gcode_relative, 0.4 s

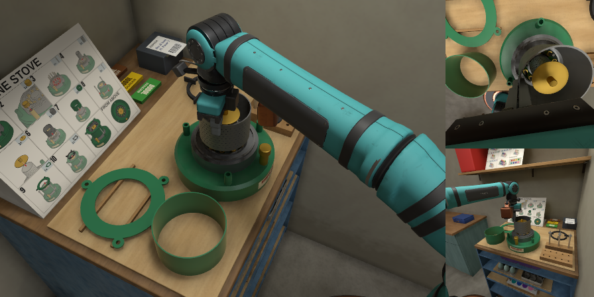R 499 -340 202, 0 0 -100, -8 -100 0, 1. Camera 366 248 827, 13 -64 -75, -98 -20 0

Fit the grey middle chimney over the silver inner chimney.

G91 G1 X-0.2 Y-0.1 Z-14.5 A0.0 B0.0 C0.0 S0.0
